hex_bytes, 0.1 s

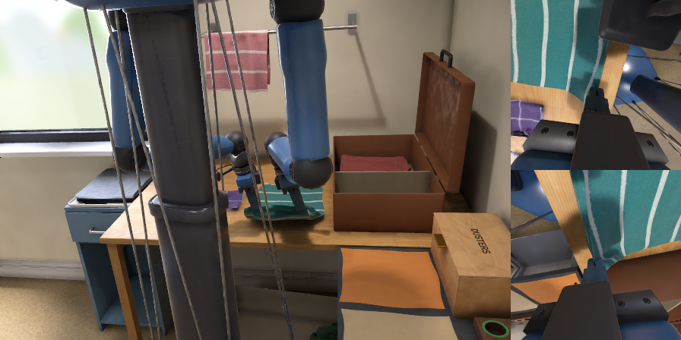R 92 656 1261, 27 96 -1, 16 -4 99, 3. L -50 655 1285, 19 98 0, -16 4 -99, 2. Base. Camera 1516, -3 38 92, 100 8 0

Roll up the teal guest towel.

8107D683480B8097FEF477F183283C7F57FB7FEF3A800800800
